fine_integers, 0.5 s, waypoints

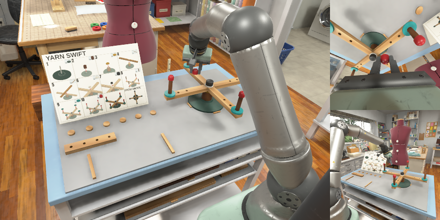R 622 -69 233, 29 -23 -93, 61 79 -1, 24. Base. Camera -119 446 714, 70 -36 -62, -42 -91 5
62246,-6906,23340,8965,26312,-1785,2414,0,0,0

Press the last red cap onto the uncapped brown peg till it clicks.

64282,-27138,23240,8956,26283,-1795,27,0,-1,0
